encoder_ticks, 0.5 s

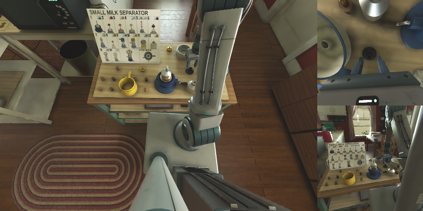R joints -15 30 -24 116 19 38 -33, 507 -37 77, 0 0 -100, -20 98 0, 40. Torso joints 453. Base. Head 3 69. Camera -21 153 678, 36 2 -93, 5 -100 0
1879,2391,1776,3364,2265,2483,1676,40,453,0,0,2048,2082,2831

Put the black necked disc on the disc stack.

1900,2428,1796,3363,2286,2447,1662,40,453,0,0,2048,2082,2831
